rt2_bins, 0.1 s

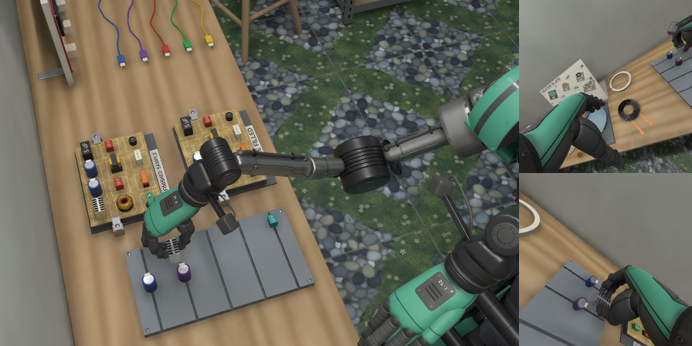R 691 -360 92, 0 0 -100, 98 -18 0, 16, tips 15 31 124, 24 62 125, 6 61 126, -10 41 58, -22 41 53. L 491 10 277, 0 0 -100, -100 0 0, 96, tips 15 12 123, 21 -106 124, 4 -106 125, -13 -107 122, -28 -104 102. Base. Camera 832 210 1104, -29 -51 -81, -87 49 1

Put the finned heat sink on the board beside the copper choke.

0 116 115 127 128 128 128 252 128 128 128 128 128 128 128 128 128 128 128 128 128 128 127 128 128 128 128 128 128 0 128 128 128 128 128 128 128 128 128 128 128 128 128 128 128 128 128 128
